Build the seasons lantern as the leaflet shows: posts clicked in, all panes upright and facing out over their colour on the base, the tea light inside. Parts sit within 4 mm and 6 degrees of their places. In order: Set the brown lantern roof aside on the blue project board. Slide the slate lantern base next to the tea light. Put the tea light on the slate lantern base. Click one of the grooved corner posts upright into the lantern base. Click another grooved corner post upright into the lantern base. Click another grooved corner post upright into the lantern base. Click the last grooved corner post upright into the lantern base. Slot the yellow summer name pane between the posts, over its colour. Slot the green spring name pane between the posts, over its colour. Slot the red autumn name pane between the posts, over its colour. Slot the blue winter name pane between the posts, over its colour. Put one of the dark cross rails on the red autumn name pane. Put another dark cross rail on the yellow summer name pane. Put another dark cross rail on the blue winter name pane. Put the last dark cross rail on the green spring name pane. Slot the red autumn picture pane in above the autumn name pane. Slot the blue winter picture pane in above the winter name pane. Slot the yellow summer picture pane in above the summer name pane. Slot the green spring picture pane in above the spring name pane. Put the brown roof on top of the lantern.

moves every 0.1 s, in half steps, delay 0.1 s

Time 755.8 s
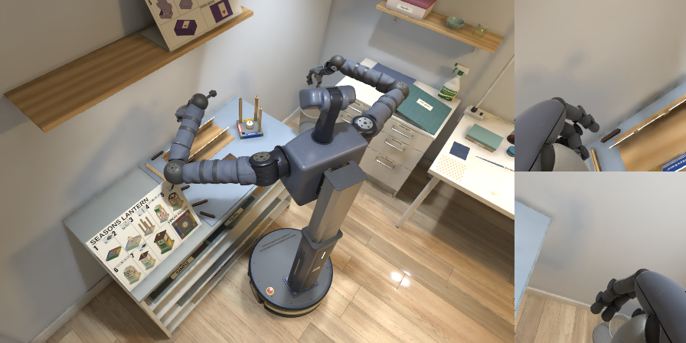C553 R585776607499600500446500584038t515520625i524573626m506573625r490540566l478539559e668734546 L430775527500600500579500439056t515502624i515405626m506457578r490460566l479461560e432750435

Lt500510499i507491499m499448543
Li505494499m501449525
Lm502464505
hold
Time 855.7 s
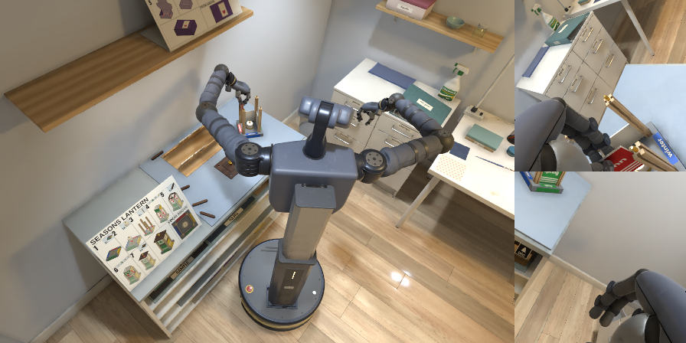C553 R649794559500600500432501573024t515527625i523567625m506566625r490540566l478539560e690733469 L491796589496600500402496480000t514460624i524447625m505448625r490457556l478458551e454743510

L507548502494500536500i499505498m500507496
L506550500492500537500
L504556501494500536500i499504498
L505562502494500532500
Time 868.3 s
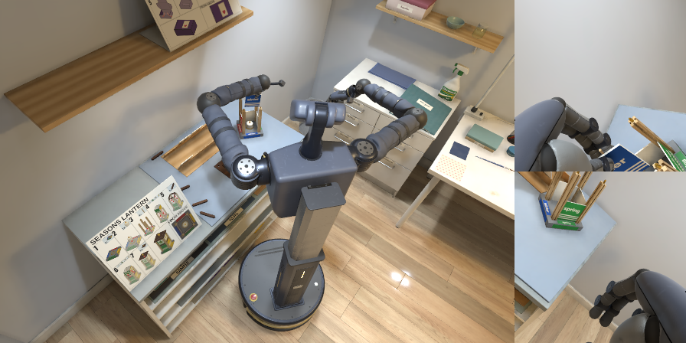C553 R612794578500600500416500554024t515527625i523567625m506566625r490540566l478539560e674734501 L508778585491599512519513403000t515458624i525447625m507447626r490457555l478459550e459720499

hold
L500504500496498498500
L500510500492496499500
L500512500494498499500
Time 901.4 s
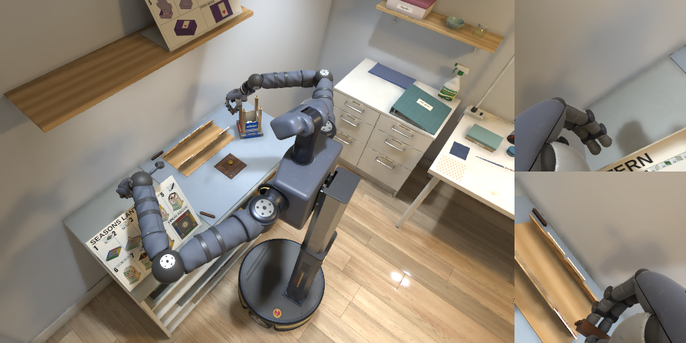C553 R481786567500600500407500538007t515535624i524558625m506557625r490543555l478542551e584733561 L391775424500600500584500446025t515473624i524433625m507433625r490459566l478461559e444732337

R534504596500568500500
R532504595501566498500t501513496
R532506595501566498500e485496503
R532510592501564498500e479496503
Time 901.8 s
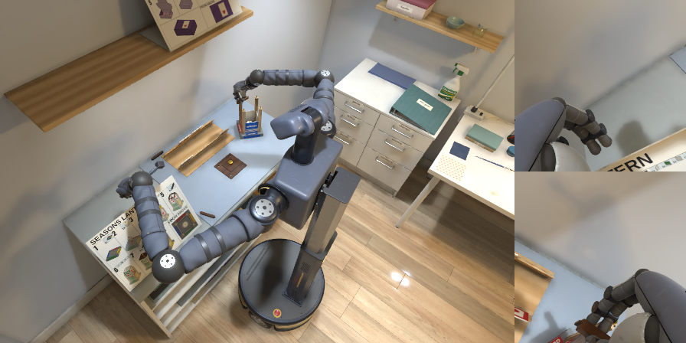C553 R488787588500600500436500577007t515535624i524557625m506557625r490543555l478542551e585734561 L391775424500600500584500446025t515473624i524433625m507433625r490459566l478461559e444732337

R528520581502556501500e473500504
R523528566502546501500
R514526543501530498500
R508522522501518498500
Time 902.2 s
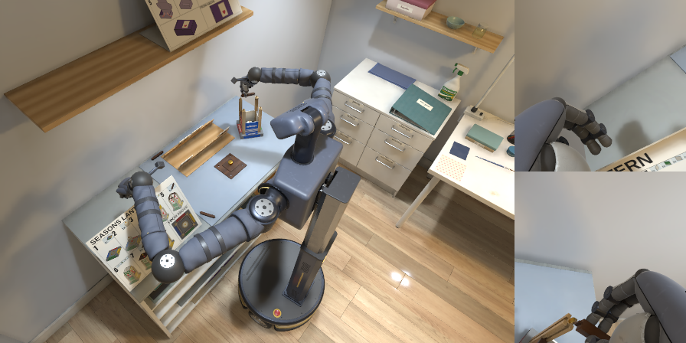C553 R494791604500600500470499595007t514535624i524557625m506557625r490543555l478542551e581734562 L391775424500600500584500446025t515473624i524433625m507433625r490459566l478461559e444731337

R504514508
hold
hold
R500506497502500501500
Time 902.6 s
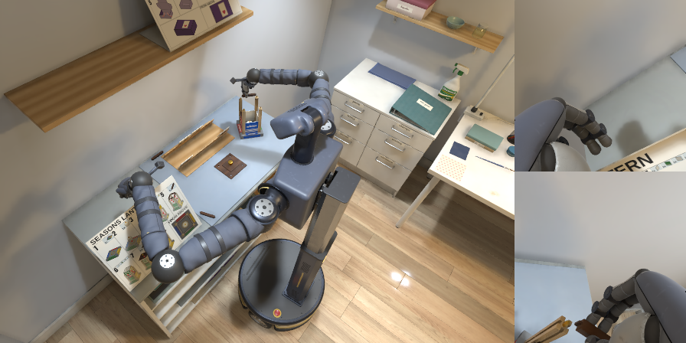C553 R494794606500600501475499597007t514535624i524557625m506557625r490543555l478542551e579735562 L391775424500600500584500446025t515473624i524433625m507433625r490459566l478461559e444731337

R498512496
R498516496504500501500
R500516497
R502516501
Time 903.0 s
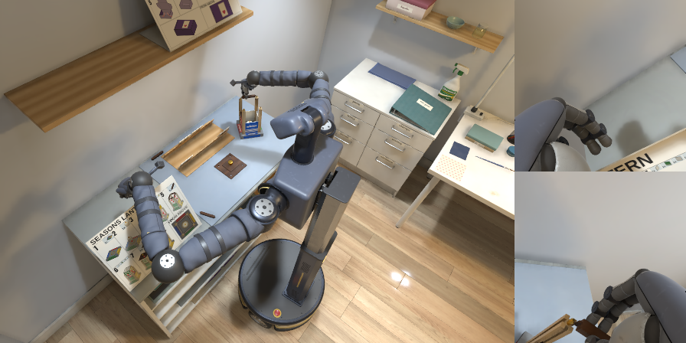C553 R494797605499600503475497597007t514535624i524557625m506557625r490543555l478542551e579735562 L391775424500600500584500446025t515473624i524433625m507433625r490459566l478461559e444731337

R502514504
R500512503
R500510500
R498506499
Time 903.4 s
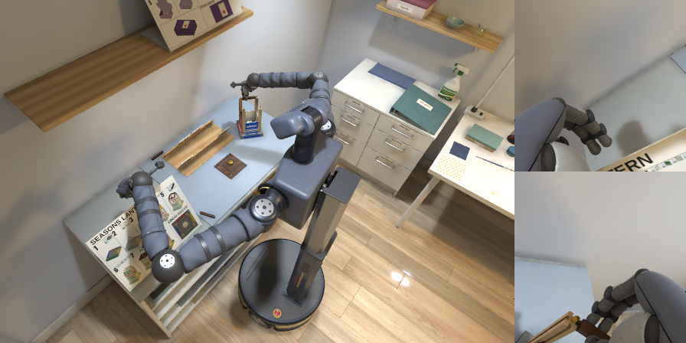C553 R494799606499600503475497597007t514535624i524557625m506557625r490543555l478542551e579736562 L391775424500600500584500446025t515473624i524433625m507433625r490459566l478461559e444731337

hold
R500500500
hold
R501502498
R501510498
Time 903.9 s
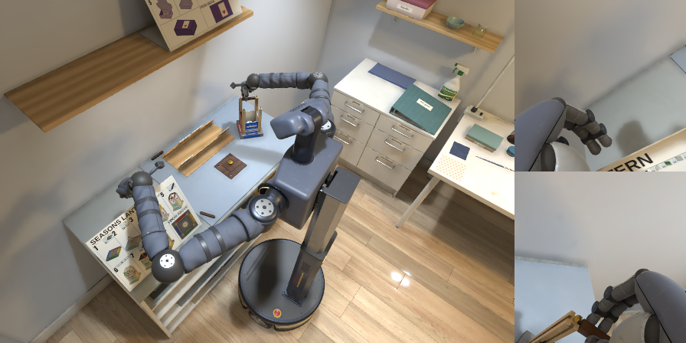C553 R494800606499600503475497597007t514535624i524557625m506557625r490543555l478542551e579737562 L391775424500600500584500446025t515473624i524433625m507433625r490459566l478461559e444731337

R500520500499502502500
R500538500494502500500
R499552502491500498500
R499560502e484512500
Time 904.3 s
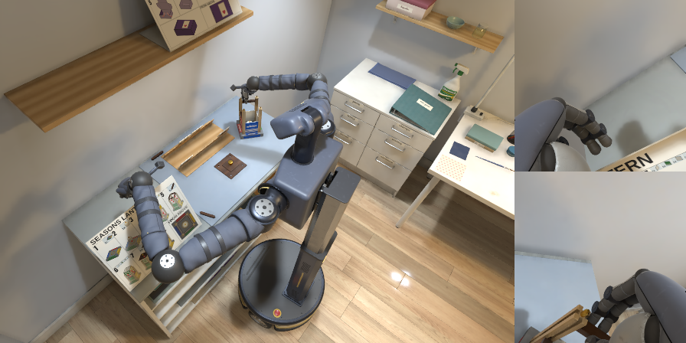C553 R494806605499600501476499597007t514535624i524557625m506557625r490543555l478542551e578738562 L391775424500600500584500446025t515473624i524433625m507433625r490459566l478461559e444731337

R500560500496500499500e484512500
R500556500498500499500e482514500
R501548498
R500530500
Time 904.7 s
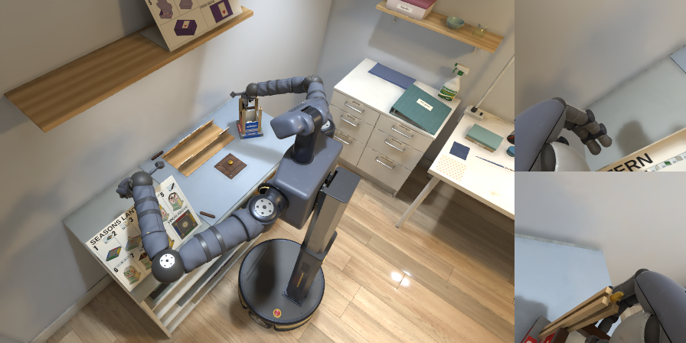C553 R494818605501600498476502597007t514535624i524557625m506557625r490543555l478542551e574741562 L391775424500600500584500446025t515473624i524433625m507433625r490459566l478461559e444731337

R500518500
hold
R501502498
hold
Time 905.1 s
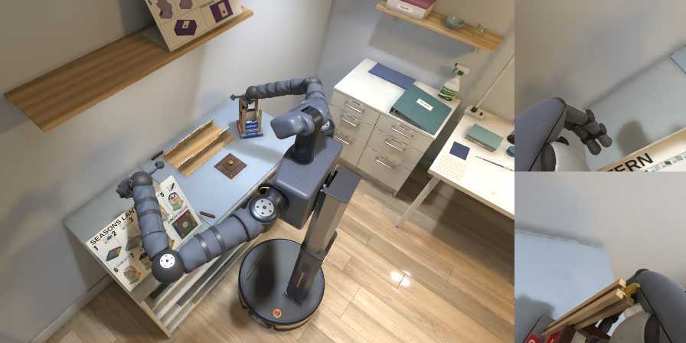C553 R494821605500600498476502597007t514535624i524557625m506557625r490543555l478542551e573743562 L391775424500600500584500446025t515473624i524433625m507433625r490459566l478461559e444731337

hold
Rt501510497i499495499m500495498
R500500500t500504499i500498499m500498499
Rt500499500i500501500m500501500
R500498500t500498500i500502500m500502500
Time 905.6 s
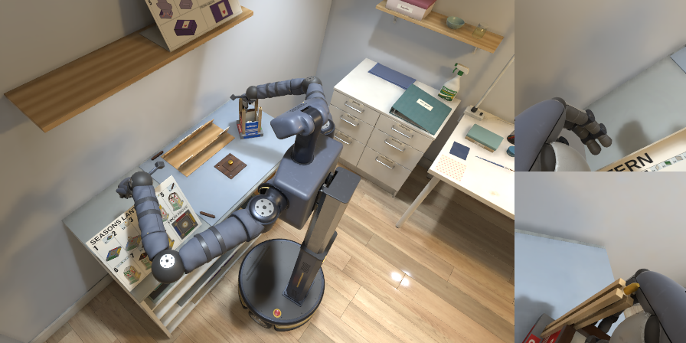C553 R494821605500600498476502597008t514534624i524558625m506558625r490543555l478542551e573743562 L391775424500600500584500446025t515473624i524433625m507433625r490459566l478461559e444731337

R501490498t500497500i500503500m500503500
R501480498t500496500i500504500m500504500
R500458500t500494500i500507500m500507500r500498504l500499504
R500436500t501495500m500506500l500499503
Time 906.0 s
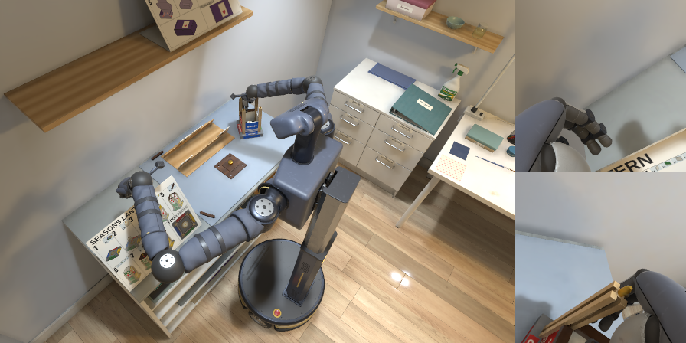C553 R494819605501600498476502597017t514530624i524562625m506562625r490543556l478542551e574742562 L391775424500600500584500446025t515473624i524433625m507433625r490459566l478461559e444731337

R500414500i500504500r500498507l501498506
R500400500m500502500r500499504l500499503
R500396500r500500504l500500503e515466497
R500406500r500500502l500500502e513466497
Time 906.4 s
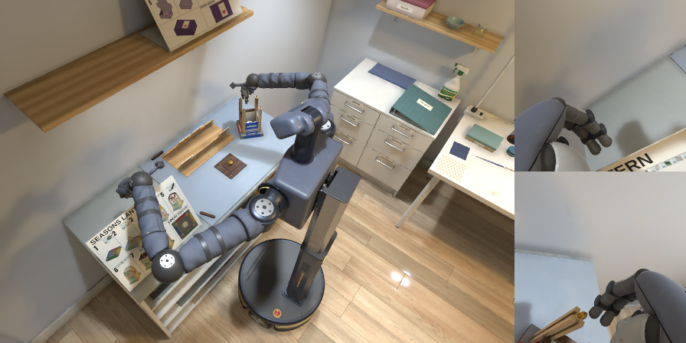C553 R494800605500600498476502597026t515526624i524567625m506567625r490541563l478539557e577737562 L391775424500600500584500446025t515473624i524433625m507433625r490459566l478461559e444731337

R500430500r500500502
R500458500r500500502l501500501
R500480500l501500501
hold
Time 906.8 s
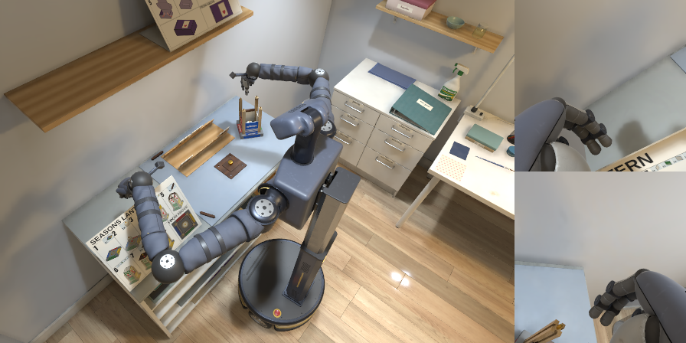C553 R494787605501600498476502597026t515526624i524567625m506567625r490541565l478540559e579732562 L391775424500600500584500446025t515473624i524433625m507433625r490459566l478461559e444732337

Rr500499501
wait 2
B500500506
B500500516
B500500529
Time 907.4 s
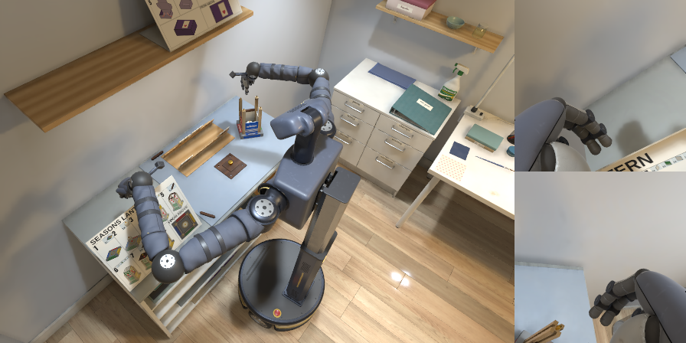C553 R493786605501600498475502597026t515526624i524567625m506567625r490540567l479539559e578732562 L391775424500600500584500446025t515473624i524433625m507433625r490459566l478461559e445731336

R497498497 L498500496 B500500540
R496498496 L498500493 B500500550
B500500559
R497500497 B500500566
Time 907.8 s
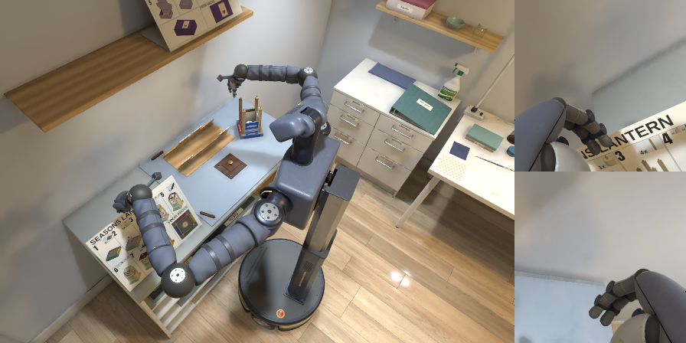C553 R474786597501600498465502594026t515526624i524567625m506567625r490540567l479539559e563732563 L392775405500600500590499455025t515473624i524433625m507433625r490459566l478461559e455732325

L502500499 B500500572
B500500576
B500500579
L501500497 B500500580
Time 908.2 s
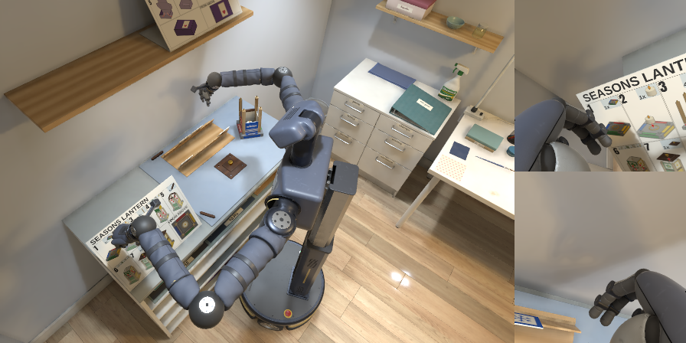C553 R439787576501600498446502584026t515526624i524567625m506567625r490540567l479539559e533732562 L400775371500600500597500475025t515473624i524433625m507433625r490459566l478461559e478732305

B500500579
B500500576
B500500571
B500500565
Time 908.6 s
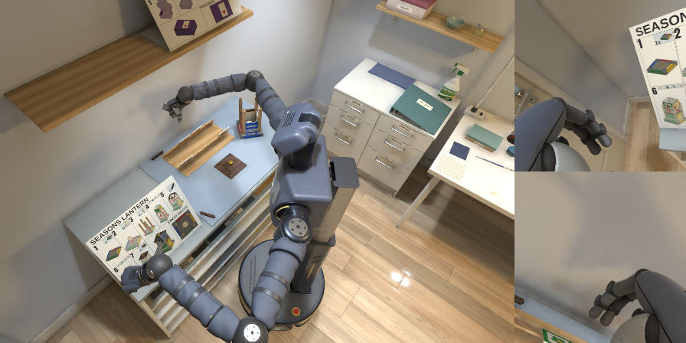C553 R410787548502600499430502571026t515526624i524567625m506567625r490540567l479539559e501732552 L414775340501600500600499495025t515473624i524433625m507433625r490459566l478461559e508732290

B500500557
B500500548
L499500504 B500500537
R503500504 B500500526
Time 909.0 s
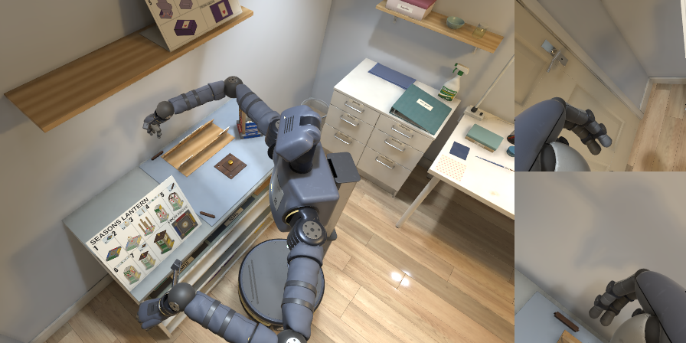C553 R388786516502600499417502556026t515526624i524567625m506567625r490540567l479539559e479732541 L433775312500600500599500516025t515473624i524433625m507433625r490459566l478461559e531732284

L498498504 B500500514
R501500506 L498498504
hold
hold
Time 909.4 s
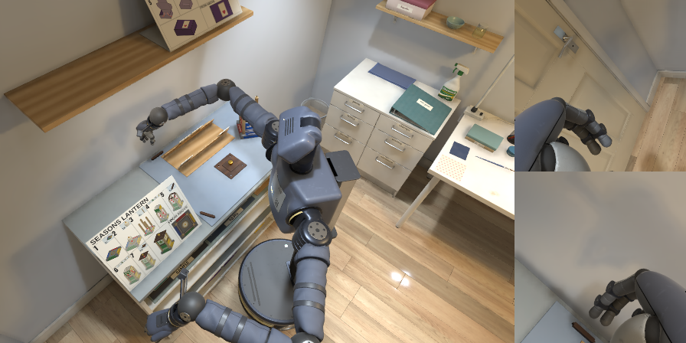C553 R383786507502600499414502551026t515526624i524567625m506567625r490540567l479539559e474732537 L439775307500600500598500521025t515473624i524433625m507433625r490459566l478461559e538732283

hold
hold
E499500
E483500
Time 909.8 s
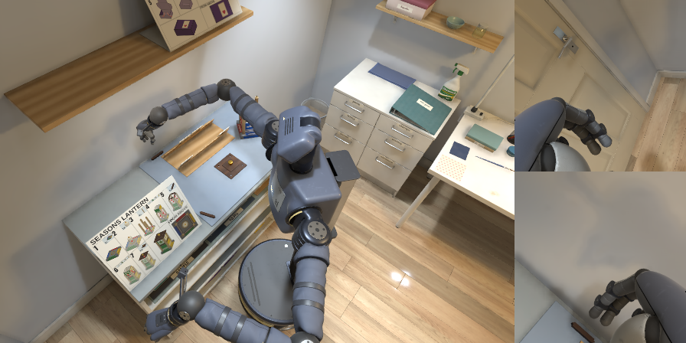C553 R383786508502600499414502551026t515526624i524567625m506567625r490540567l479539559e474732537 L439775307500600500598500521025t515473624i524433625m507433625r490459566l478461559e538732283

E454500
E422500
E399500
E396500
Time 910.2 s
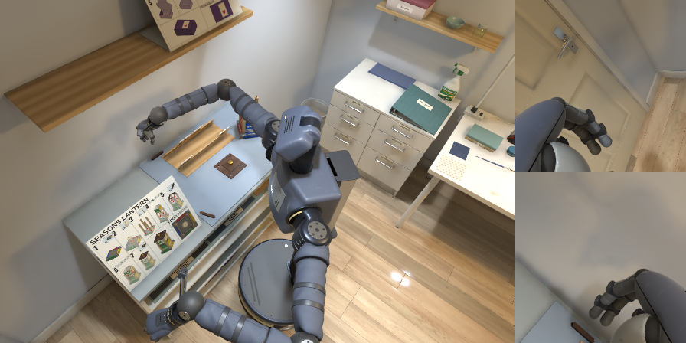C553 R383786508502600499414502552026t515526624i524567625m506567625r490540567l479539559e474732537 L439775307500600500598500521025t515473624i524433625m507433625r490459566l478461559e538732283

E415500
hold
hold
hold
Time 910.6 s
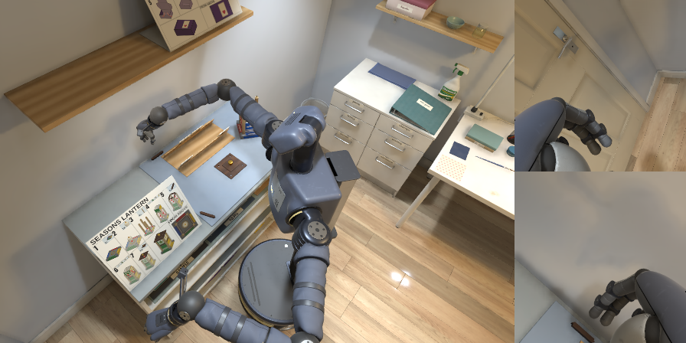C553 R383786508502600499414502552026t515526624i524567625m506567625r490540567l479539559e474732537 L439775307500600500598500521025t515473624i524433625m507433625r490459566l478461559e538732283

hold
hold
hold
hold
R499512508501502502500t500498500i500502500m500502500
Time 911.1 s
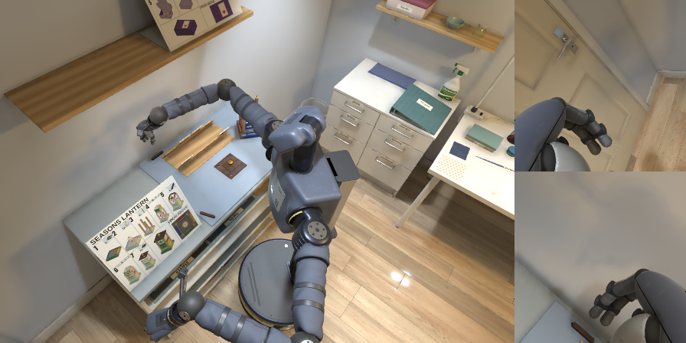C553 R383786508502600499414502552026t515526624i524567625m506567625r490540567l479539559e474732537 L439775307500600500598500521025t515473624i524433625m507433625r490459566l478461559e538732283

R494530519504504505500
R491560534506506508500
R489584548507508512500
R486602558508510514500
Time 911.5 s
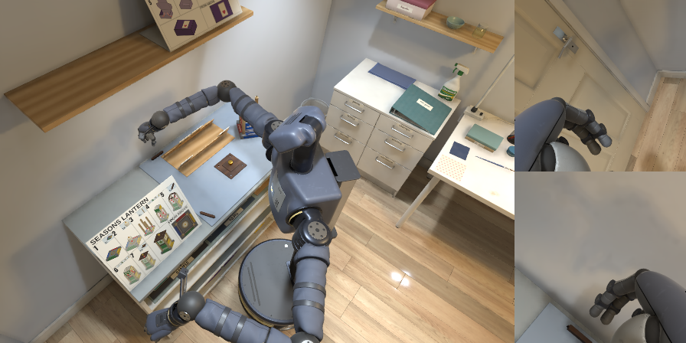C553 R382795513498600502416497554030t515524624i524569625m506569625r490540567l479539559e474735537 L439775307500600500598500521025t515473624i524433625m507433625r490459566l478461559e538732283

R483610563509512516500
R483616558511512514500e481536482
R486618551510510513500
R489612536508506511500
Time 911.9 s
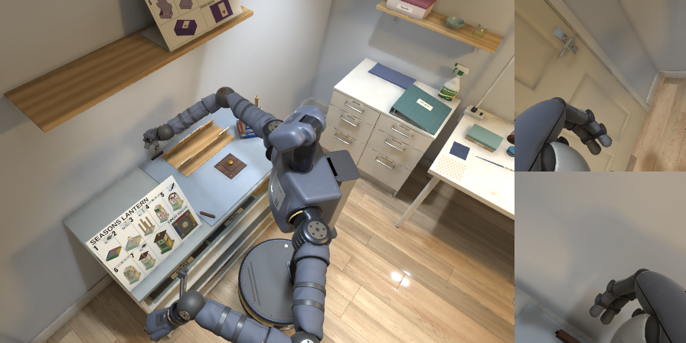C553 R378816525489599509421486560030t515524624i524569625m506569625r490540567l479539559e473742536 L439775307500600500598500521025t515473624i524433625m507433625r490459566l478461559e538731283

R495604524505504506500
R497576510502502503500
R498548504
R500522500
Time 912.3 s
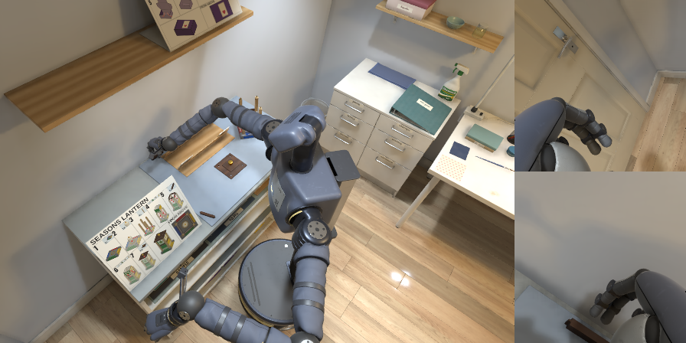C553 R377838531485598513424480562030t515524624i524569625m506569625r490540567l479539559e469752530 L438775307500600500598499521025t515473624i524433625m507433625r490459566l478461559e538731283

hold
hold
hold
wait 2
R495506506500502500500
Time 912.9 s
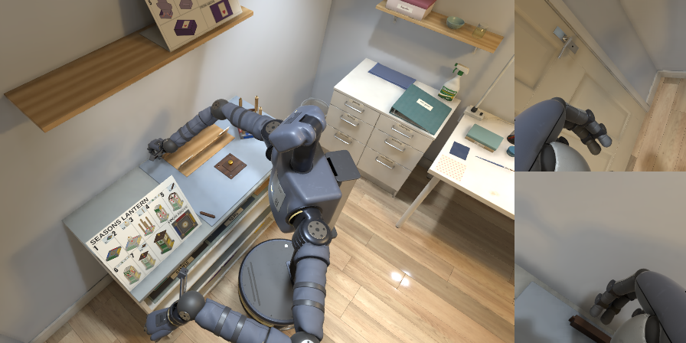C553 R377840531484598513424480562030t515524624i524569625m506569625r490540567l479539559e468754529 L439775307500600500598500521025t515473624i524433625m507433625r490459566l478461559e538731283

R490514510
R490524513e487510482
R488528511
R492524509
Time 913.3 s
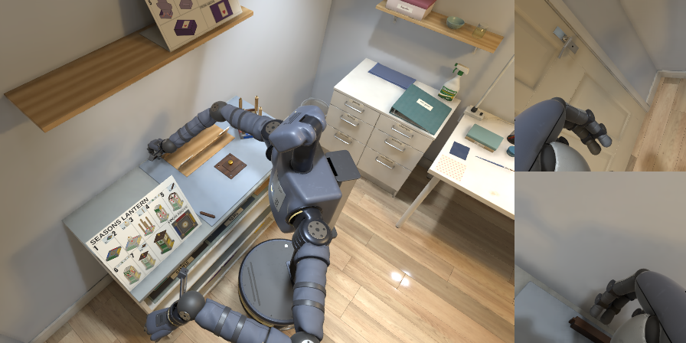C553 R375843532485598513424480562030t515524624i524569625m506569625r490540567l479539559e467756527 L439775307500600500598500521025t515473624i524433625m507433625r490459566l478461559e538731283

R500518503
R501508502
hold
hold
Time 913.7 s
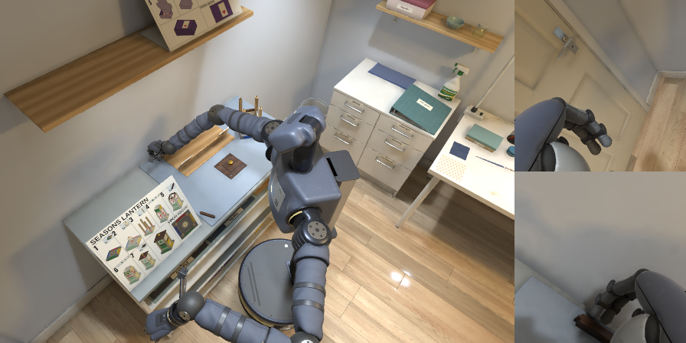C553 R374847534485598513425480562030t515524624i524569625m506569625r490540567l479539559e465758524 L438775307500600500598500521025t515473624i524433625m507433625r490459566l478461559e538731283

Rt500504500i500497500m500497500
Rt500505500i500496500m500496500
R500500500t500505500i500496500m500496500
Rt500504500i500496500m500496500
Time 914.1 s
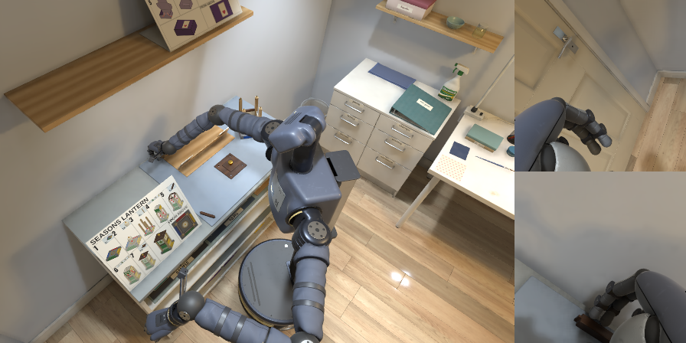C553 R374847534484598513425480562023t515528624i524566625m506566625r490540567l479539559e465758524 L438775307500600500598500521025t515473624i524433625m507433625r490459566l478461559e538732283

Rt500504500i500496500m500496500
Rt500504500i500496500m500496500
Rt500504500i500495500m500495500
Rt500504500i500495500m500495500
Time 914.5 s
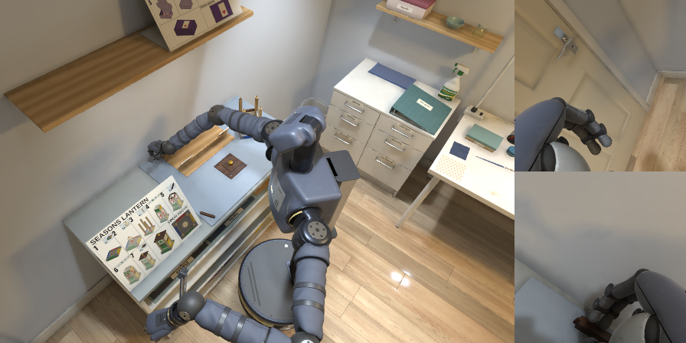C553 R374847534484598513425480562015t515532624i524562625m506563625r490540567l479539559e465758524 L439775307500600500598500521025t515473624i524433625m507433625r490459566l478461559e538732283

Rt500504500i500495500m500495500
Rt500504500i500495500m500494500
Rt500504500i500495500m500499500
Rt500504500i500494500
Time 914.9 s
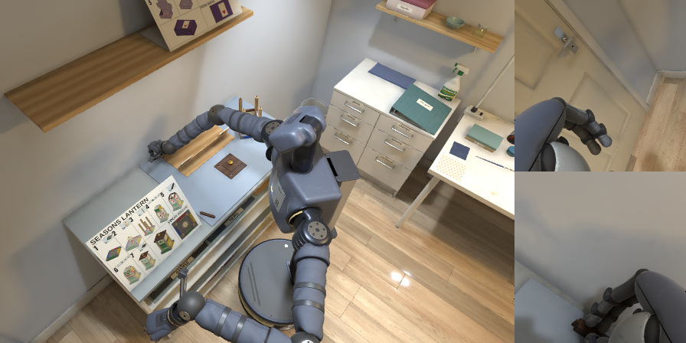C553 R374846534484598513425479562004t515538624i524556626m506558626r490540567l479539559e465758524 L439775307500600500598500521025t515473624i524433625m507433625r490459566l478461559e538732283

Rt500504500i500499499m500501499
R500506500t500501499i499497498m500498499
Rt500505498i498495498m500496499r500500498l500500499
R498506501t501509497i498492498m500494498r500500497l500500497
